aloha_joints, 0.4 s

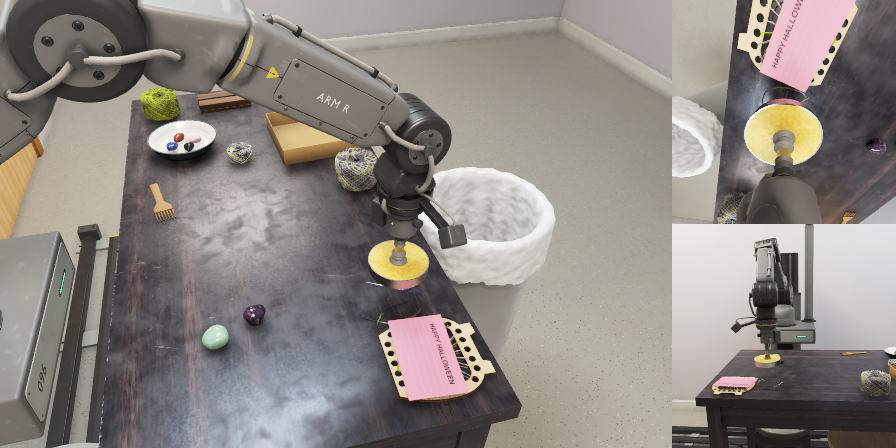R joints 7 50 13 75 -12 57 -114, 643 9 88, -1 0 -100, -85 -53 1, 0. Torso joints 416. Base. Camera 433 -506 596, 18 76 -63, 97 -23 -1
[0.124, 0.876, 0.226, 1.306, -0.210, 0.989, -1.994, 0.00, 0.416, 0.000, 0.000, 0.000]

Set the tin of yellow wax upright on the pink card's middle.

[0.245, 0.951, 0.200, 1.246, -0.203, 0.962, -2.054, 0.00, 0.416, 0.000, 0.000, 0.000]
